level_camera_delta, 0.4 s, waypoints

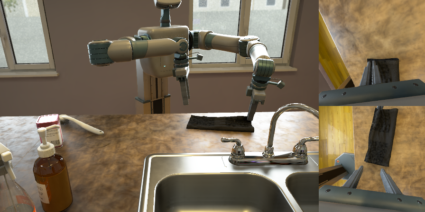R 119 418 1137, 14 99 2, -20 5 -98, 65. L 414 496 1082, -4 97 24, -19 23 -95, 4. Camera 1541, -1 37 93, 100 3 0

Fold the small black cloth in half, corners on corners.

R493488500495500501500 L500500500500500500496
